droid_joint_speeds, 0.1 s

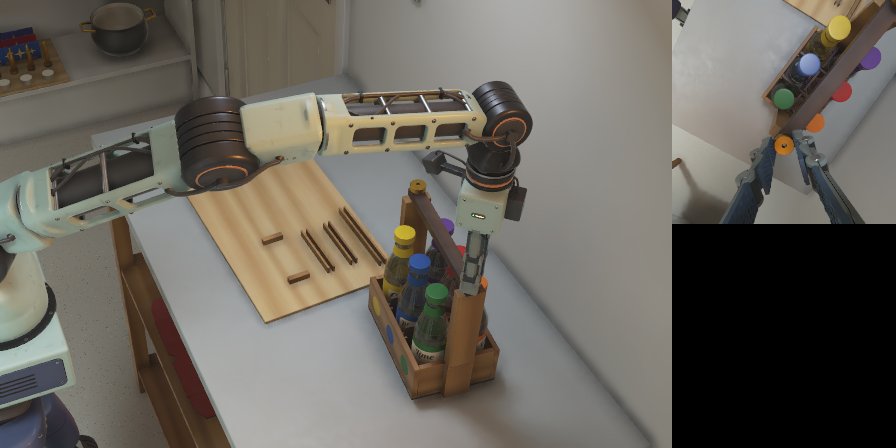R joints 31 57 31 44 -25 83 -146, 660 -215 273, 1 1 -100, 68 73 1, 26. Torso joints 435. Base. Camera 35 -1055 1309, 32 66 -68, 91 -41 3

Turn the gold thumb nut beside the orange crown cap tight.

[-0.17, 0.04, -0.35, -0.19, 0.28, 0.10, 1.85, 1.00, 0.000, 0.000, 0.000, 0.00]
